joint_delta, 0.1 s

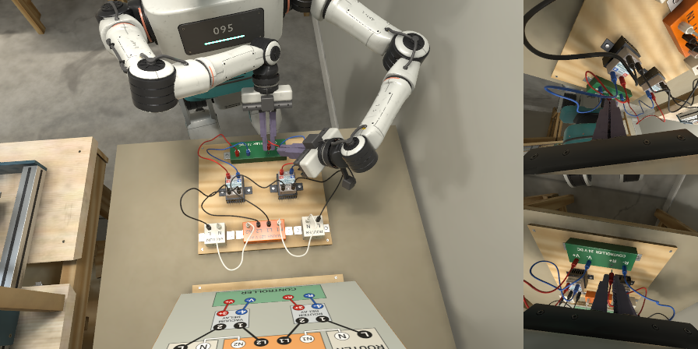R joints 109 -10 -103 114 -102 91 -44, 346 58 94, 52 -10 -85, 19 98 0, 10. L joints 85 36 -87 83 -49 93 -97, 390 88 124, -55 -44 -71, 58 -81 5, 2. Torso joints 306. Base. Camera 790 -64 930, -39 9 -91, 26 97 -2

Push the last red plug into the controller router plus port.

R490495485499487492507490 L489500497500490492493502 B500500500
